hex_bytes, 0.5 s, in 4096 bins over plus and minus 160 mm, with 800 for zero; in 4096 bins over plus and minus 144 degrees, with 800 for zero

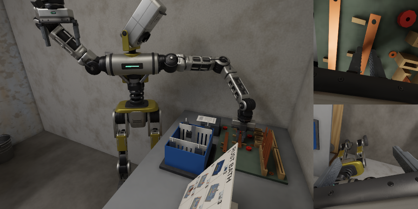R -383 36 738, 0 100 0, -100 0 -5, 110. L 456 562 800, 0 100 0, 91 0 -41, 17. Base. Camera 601, -1 39 92, 100 2 0

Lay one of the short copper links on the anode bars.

800800800800800800000802801725800800800FED800800800
